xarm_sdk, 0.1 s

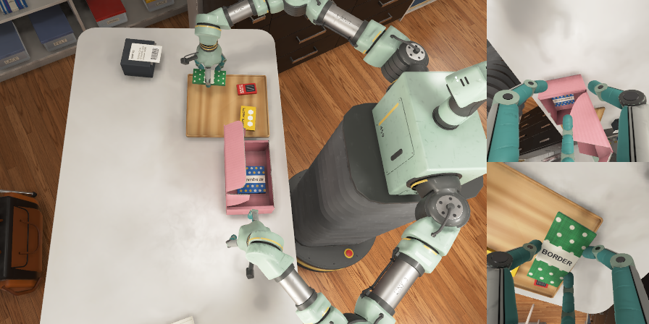R 600 -398 957, 0 0 -100, -9 -100 0, 62, tips 0 -52 146, 28 17 146, -28 17 146. L 498 205 1028, 6 -33 -94, 94 33 -6, 72, tips 0 44 146, 38 -22 147, -39 -23 146. Base. Camera 605 391 2100, -9 -35 -93, -100 5 8
right.set_servo_cartesian([599.9, -397.9, 957.4, -179.8, 0.0, -5.2])
right.set_gripper_position(374)
right.move_thumb(0.0, -52.4, 146.4)
right.move_index(27.7, 17.1, 145.7)
right.move_middle(-27.8, 17.2, 145.8)
left.set_servo_cartesian([498.4, 205.0, 1027.9, -176.4, 19.5, 110.4])
left.set_gripper_position(432)
left.move_thumb(0.0, 43.7, 146.3)
left.move_index(38.1, -22.0, 146.5)
left.move_middle(-38.6, -22.6, 146.4)
base.move(0.0, 0.0, 0.0)

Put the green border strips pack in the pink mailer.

right.set_servo_cartesian([570.6, -386.6, 961.2, -179.8, -0.2, -5.2])
right.set_gripper_position(283)
right.move_thumb(0.0, -37.5, 144.8)
right.move_index(26.6, 7.7, 144.2)
right.move_middle(-26.8, 7.9, 144.3)
left.set_servo_cartesian([498.1, 205.1, 1028.1, -176.4, 19.6, 110.4])
left.move_thumb(0.0, 43.8, 147.1)
left.move_index(37.8, -22.0, 146.4)
left.move_middle(-38.3, -22.4, 146.4)
base.move(0.0, 0.1, 0.0)
